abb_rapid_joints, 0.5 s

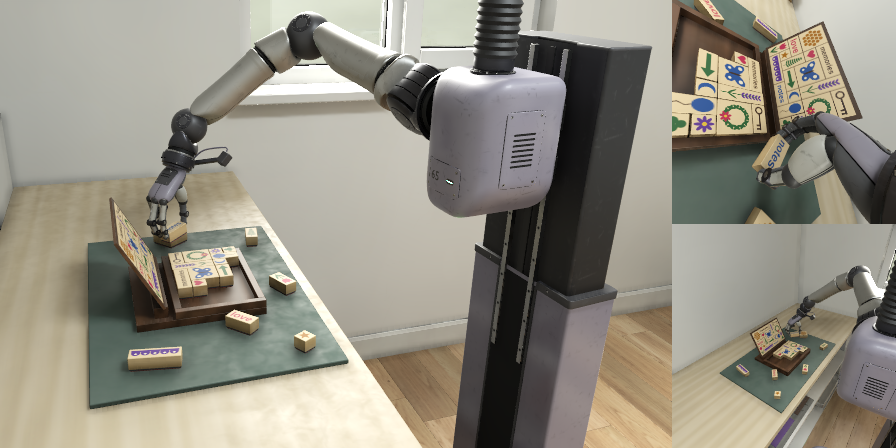R joints 138 60 -1 84 -15 -33 -75, 472 -403 87, -8 -7 -99, 80 59 -10, 48, tips 13 8 105, 20 68 106, 5 68 105, -8 35 49. Torso joints 739. Base. Camera 702 812 580, -41 -84 -37, -90 43 3
MoveAbsJ [138.2,59.9,-1.3,83.8,-14.7,-33.3,-75.1], vmax, fine, tool0;
g_MoveTo 47.6;
Set_thumb [13.2,7.5,104.9];
Set_index [20.1,67.8,105.7];
Set_middle [5.4,67.7,105.3];
Set_ring [-8.0,34.9,48.8];
Set_torso [739.4];
Set_base [0.0,0.0,0.0];

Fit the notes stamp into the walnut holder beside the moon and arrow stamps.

MoveAbsJ [149.0,56.0,-6.7,103.1,-25.2,-37.8,-86.2], vmax, fine, tool0;
g_MoveTo 33.1;
Set_thumb [13.5,13.8,104.7];
Set_index [19.5,65.6,105.6];
Set_middle [5.4,64.8,105.0];
Set_ring [-8.0,34.4,49.4];
Set_base [-0.3,-0.1,0.0];
